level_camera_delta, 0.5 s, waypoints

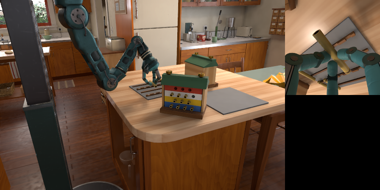R 53 368 1128, 16 97 20, -71 -2 71, 11, tips 0 -12 148, 16 9 151, -10 6 148. Base. Camera 1377, -1 37 93, 100 3 0

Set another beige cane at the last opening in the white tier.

R481484302503531497489t500503498i486493493m506497496
